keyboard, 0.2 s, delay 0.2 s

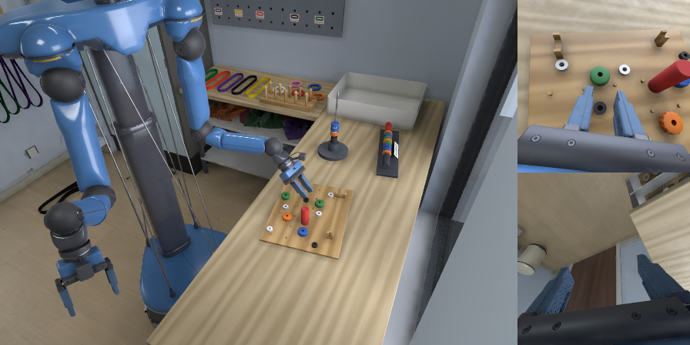R -459 762 473, 11 93 -36, 78 15 61, 94. L 133 944 1027, 56 70 -44, -62 0 -78, 32. Base. Camera 1003, -4 63 78, 100 6 0

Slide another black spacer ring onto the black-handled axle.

L> f10
